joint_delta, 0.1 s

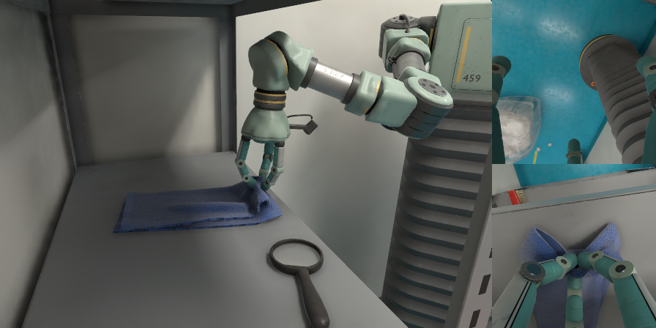R joints 69 -15 65 95 62 133 52, 506 -410 1006, 5 -7 -100, 99 12 4, 4, tips 0 -4 147, 8 8 147, -12 8 146. L joints 111 36 -96 117 -106 108 -45, 418 142 1151, 0 0 -100, 0 -100 0, 142, tips 0 82 147, 71 -41 147, -71 -41 147. Torso joints 450. Camera 1093 -154 1275, -84 -42 -34, -44 90 0

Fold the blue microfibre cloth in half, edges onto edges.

R499507493507533486507496t500515492i483487488m515490491 L500500500500500500500500
